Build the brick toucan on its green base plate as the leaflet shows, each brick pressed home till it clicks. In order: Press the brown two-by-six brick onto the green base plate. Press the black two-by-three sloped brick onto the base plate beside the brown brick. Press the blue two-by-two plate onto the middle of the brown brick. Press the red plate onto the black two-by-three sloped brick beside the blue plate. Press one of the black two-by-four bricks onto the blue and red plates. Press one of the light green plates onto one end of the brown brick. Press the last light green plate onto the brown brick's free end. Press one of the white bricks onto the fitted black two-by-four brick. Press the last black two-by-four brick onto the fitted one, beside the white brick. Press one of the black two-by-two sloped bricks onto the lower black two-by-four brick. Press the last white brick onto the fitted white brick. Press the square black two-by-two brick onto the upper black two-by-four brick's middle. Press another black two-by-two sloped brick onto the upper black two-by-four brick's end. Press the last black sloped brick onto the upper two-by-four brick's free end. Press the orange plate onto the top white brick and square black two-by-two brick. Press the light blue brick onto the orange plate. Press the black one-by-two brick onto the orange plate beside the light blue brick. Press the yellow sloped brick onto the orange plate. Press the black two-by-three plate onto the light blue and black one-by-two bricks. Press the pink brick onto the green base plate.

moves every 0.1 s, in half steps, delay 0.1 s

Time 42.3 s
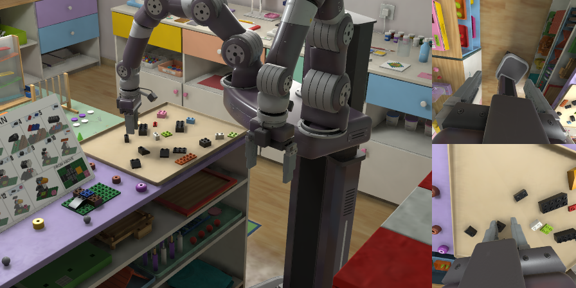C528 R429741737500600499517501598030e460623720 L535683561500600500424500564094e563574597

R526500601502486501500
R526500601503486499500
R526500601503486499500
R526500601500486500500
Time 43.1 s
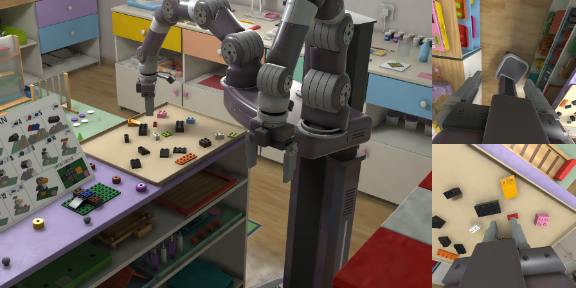C528 R441743779500600499496501600030e472633745 L535683561500600500424500565094e563574597

R506532519503498499500
R502520505
hold
hold
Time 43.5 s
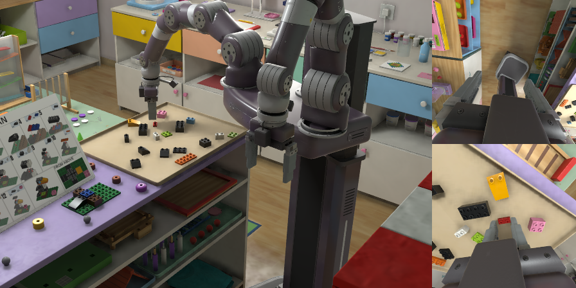C528 R442749784500600500494500600030e473641749 L535683561500600500424500565094e563574597

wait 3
R501498498
hold
hold
R502506496
R502514496500502500500
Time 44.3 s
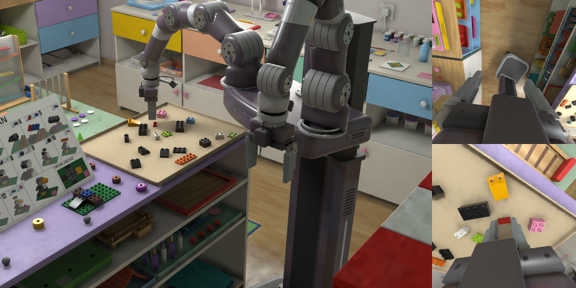C528 R442749784500600500494500600030e473641749 L535683561500600500424500565094e563574597

R502520496
R501522498
R501520498
R501516498
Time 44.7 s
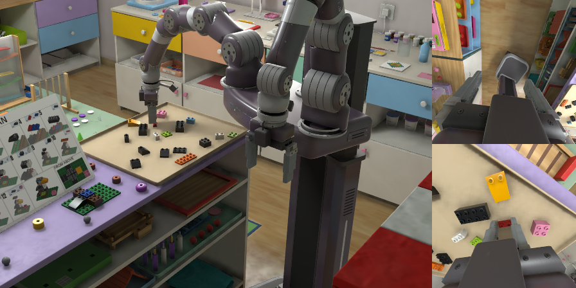C528 R442754783500600500495500600030e472645749 L535683561500600500424500565094e563574597

hold
hold
R503500499
R503500499500500500483
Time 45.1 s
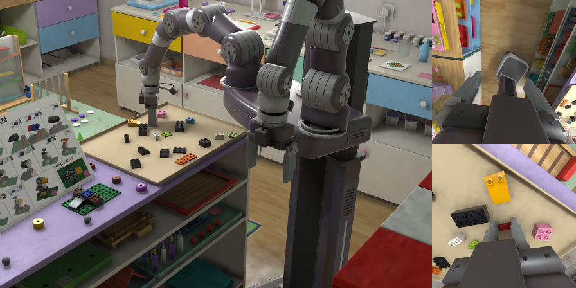C528 R442756783500600500495500600030e472647749 L535683561500600500424500565094e563574597

hold
hold
hold
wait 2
R501476498
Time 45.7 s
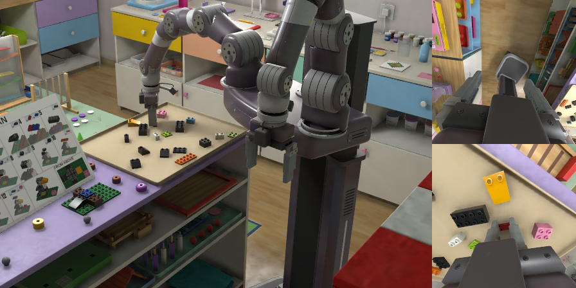C528 R442756783500600500495500600024e472647749 L535683561500600500424500564094e563574597

R501452494
R495438472500496500500
R487442445500490500500
R478462419498486499500
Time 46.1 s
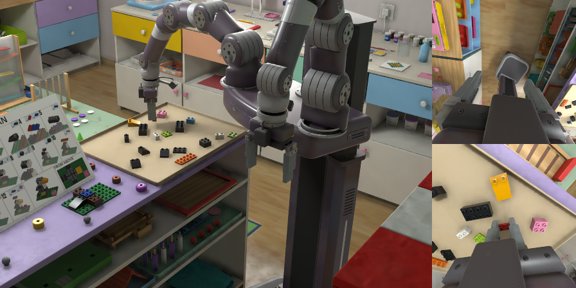C528 R441748781500600501494499600024e472638747 L535683561500600500424500565094e563574597

R473482400498482499500
R472494393498480499500
R472496393499480502500
R472494393499482502500
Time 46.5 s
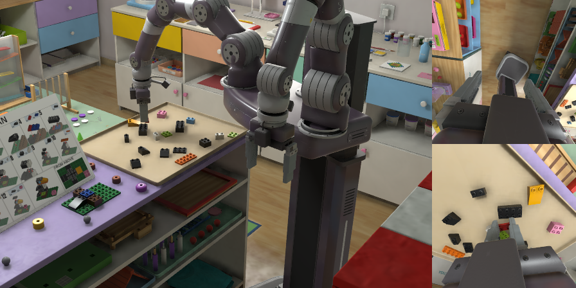C528 R435743761500600501482499598024e467629736 L535683561500600500424500564094e563574597

R473494392498482499500
R472494393498480499500
R470496392497480501500
R470496392497482501500
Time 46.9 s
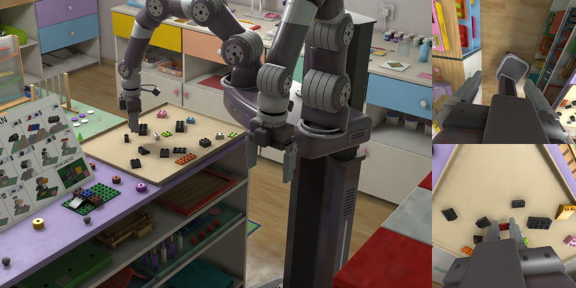C528 R429742737500600501468499595024e460625722 L535683561500600500424500564094e563574597

R472496393500482500500
R473496392500480500500
R472496393497480501500
R472496393497482501500
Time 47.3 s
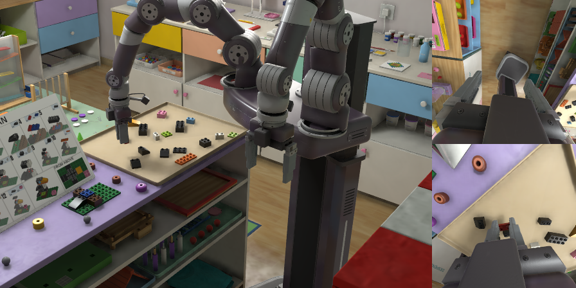C528 R422741714500600501455499589024e456624706 L535683560500600500424500565094e563574597

R472496393497482501500
R470494392499480502500
R472494393499480502500
R472496393498482499500
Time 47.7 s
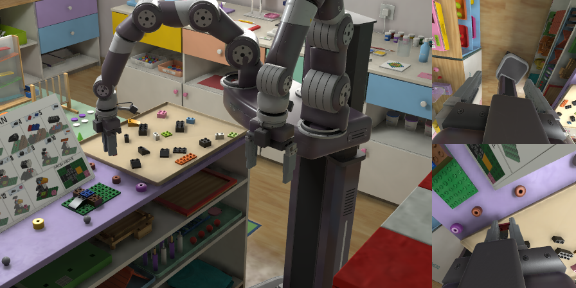C528 R415741690500600501442499582024e453625690 L535683560500600500424500565094e563574597

R469496394498482499500
R469496394499480502500
R470496392499480502500
R470496392499482502500
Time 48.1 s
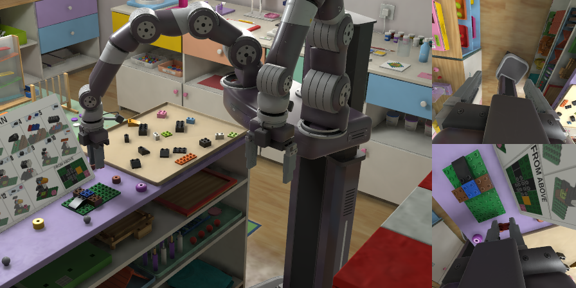C528 R408740667500600501431500573024e452630676 L535683560500600500424500565094e563574597

R471498395497482501500
R473510408497482501500
R480522425499486502500
R488532452499492502500
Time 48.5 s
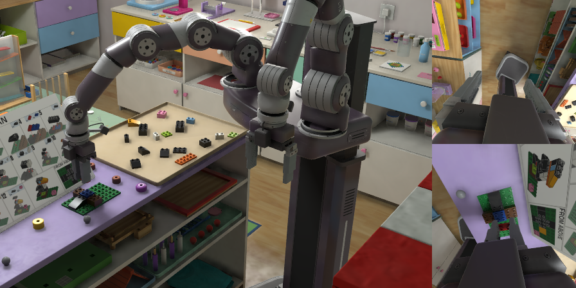C528 R402741644500600501422500562024e452639664 L535683560500600500424500565094e563574597

R495532479
R498520495
hold
hold
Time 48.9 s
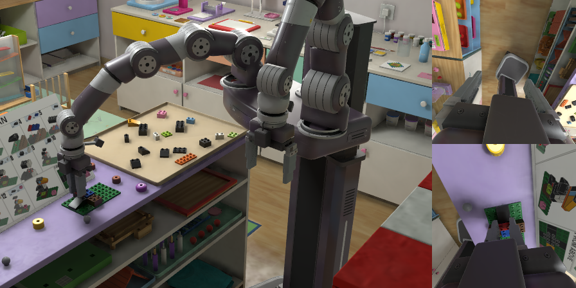C528 R400747638500600500420500560024e451649660 L535683560500600500424500565094e563574597

hold
hold
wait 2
R503498504
hold
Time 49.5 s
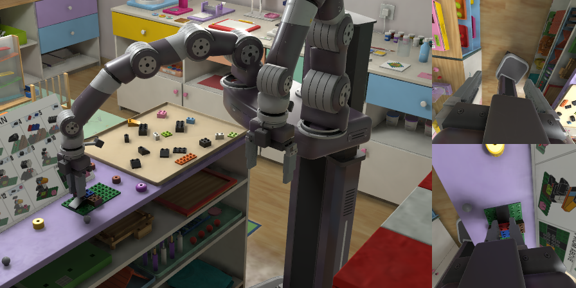C528 R400747638500600500420500560024e451649660 L535683560500600500424500564094e563574597

hold
hold
R503502499
R503506499499498502500
R502506501
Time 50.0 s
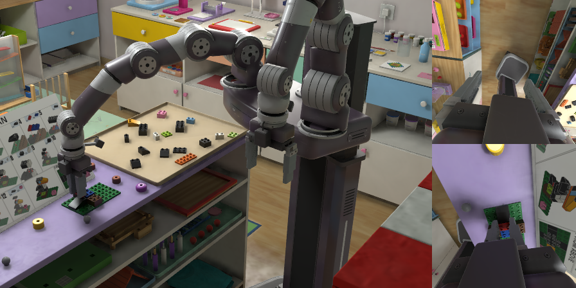C528 R400747638500600500420500559024e451649660 L535683560500600500424500565094e563574597

R502506501
R503506504
R503504506
R505502503
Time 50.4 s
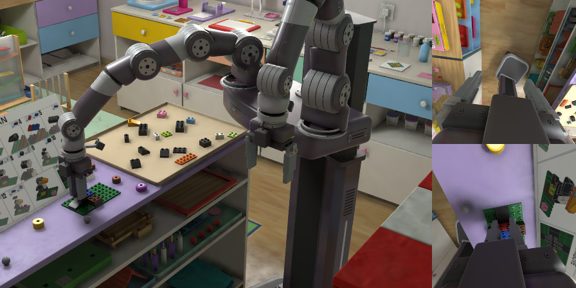C528 R400749638499600500419499559024e451650660 L535683560500600500424500565094e563574597

R505500498
R503502499
R499504502
R499506502
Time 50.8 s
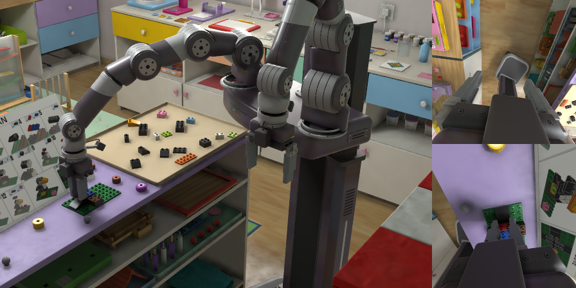C528 R401750638499600500419499559024e452650660 L535683560500600500424500565094e563574597

R501510503500500500500
hold
hold
R502500501
R502496501500500500510
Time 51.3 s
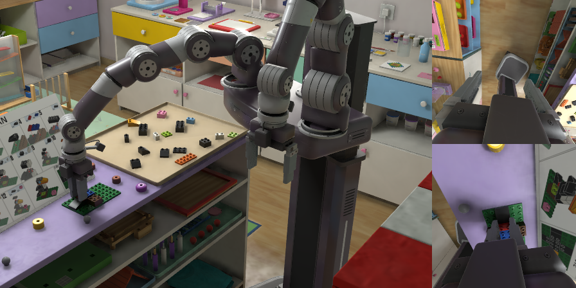C528 R400750638499600500419499559024e451652660 L535683560500600500424500564094e563574597

R502496501500500500508
R500490500
R502472501
R503454506
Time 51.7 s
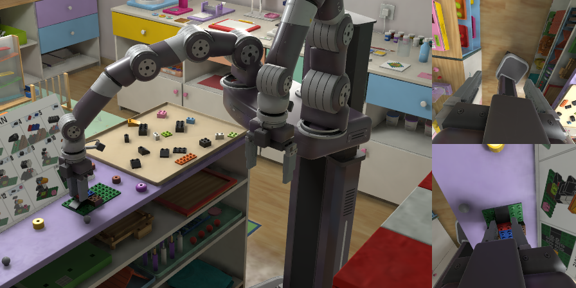C528 R400750638499600500419499559032e451651660 L535683560500600500424500565094e563574597

R509450530500496500500
R516456559500490500500
R524474581501486498500
R528490595501486498500
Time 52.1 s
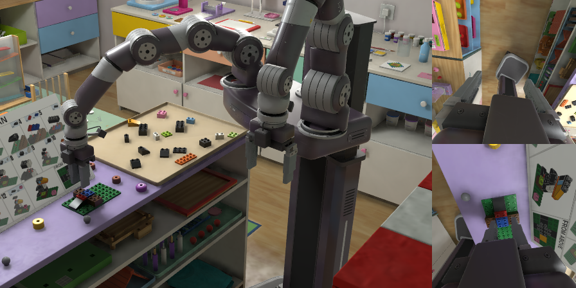C528 R402740645499600500417499556032e452638664 L535683560500600500424500565094e563574597

R529500600499486497500
R528500602499484497515
R528500602501484498500
R529500600502484501500
